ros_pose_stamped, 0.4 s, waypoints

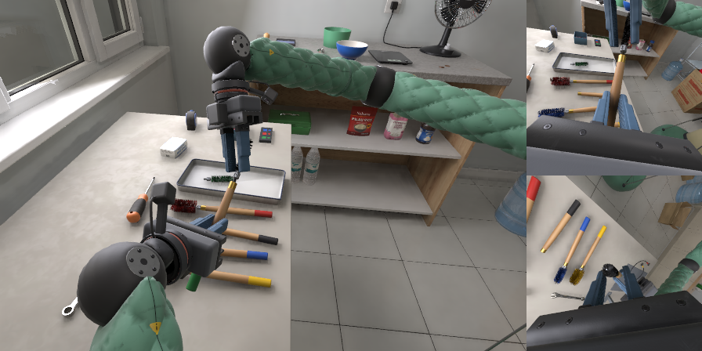R 807 -130 264, -22 49 -84, -77 45 46, 30. L 820 -34 201, -17 -90 -41, -98 18 0, 17. Camera 680 309 577, 14 -79 -59, -98 -20 4
right_pose: {position: {x: 0.8066, y: -0.1301, z: 0.2642}, orientation: {x: -0.445, y: 0.850, z: 0.281, w: 0.019}}
right_gripper: {position: 0.0299}
left_pose: {position: {x: 0.8201, y: -0.0340, z: 0.2015}, orientation: {x: 0.536, y: -0.645, z: 0.347, w: 0.419}}
left_gripper: {position: 0.0167}

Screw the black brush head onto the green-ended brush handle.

right_pose: {position: {x: 0.8000, y: -0.1464, z: 0.2704}, orientation: {x: -0.648, y: 0.645, z: 0.215, w: 0.343}}
left_pose: {position: {x: 0.8205, y: -0.0339, z: 0.2004}, orientation: {x: 0.539, y: -0.643, z: 0.349, w: 0.418}}
left_gripper: {position: 0.0002}
